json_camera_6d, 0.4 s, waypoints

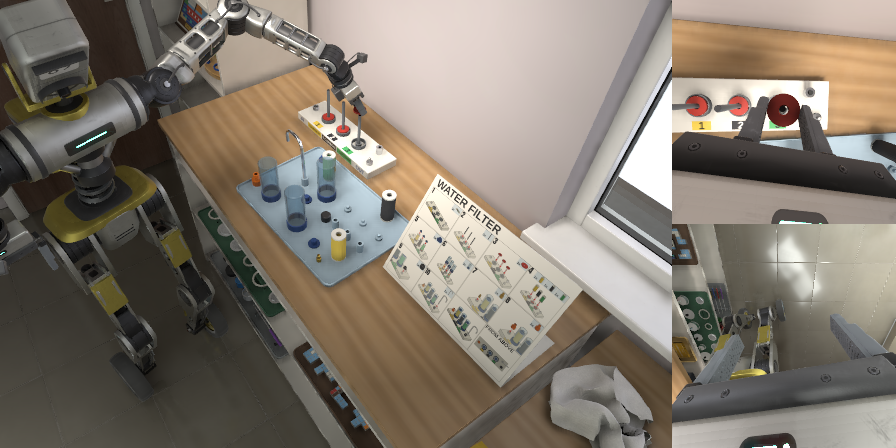R -610 112 993, 0 67 74, -67 55 -50, 110. L 72 -360 1575, 41 46 79, 42 67 -61, 39. Base. Camera 1111, 0 -67 -74
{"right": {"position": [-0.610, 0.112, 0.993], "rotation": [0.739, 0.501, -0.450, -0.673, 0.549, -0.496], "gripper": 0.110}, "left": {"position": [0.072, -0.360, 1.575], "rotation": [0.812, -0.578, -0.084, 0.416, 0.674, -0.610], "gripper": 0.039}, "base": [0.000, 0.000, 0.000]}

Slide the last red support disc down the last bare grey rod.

{"right": {"position": [-0.610, 0.112, 0.993], "rotation": [0.739, 0.501, -0.450, -0.673, 0.549, -0.496], "gripper": 0.110}, "left": {"position": [0.072, -0.320, 1.618], "rotation": [0.812, -0.578, -0.085, 0.416, 0.675, -0.609], "gripper": 0.030}, "base": [0.000, 0.000, 0.001]}
